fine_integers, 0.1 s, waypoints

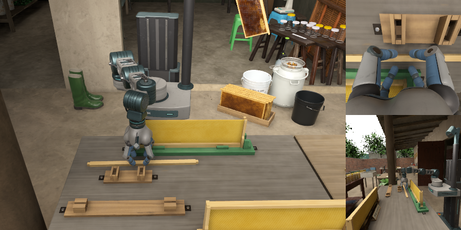R 531 1 35, 0 0 -100, -62 -78 0, 47, tips 0 -33 157, 33 0 157, 0 33 157, -34 0 157. Base. Camera 1433 183 833, -84 -5 -54, -7 100 2
53087,88,3541,-29646,10320,6,4715,0,-3308,15706,3343,0,15705,0,3306,15724,-3372,0,15723,0,0,0

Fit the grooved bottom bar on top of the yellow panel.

53099,85,3222,-29644,10320,1,4698,0,-3313,15703,3374,0,15663,0,3316,15719,-3383,0,15718,-39,0,2
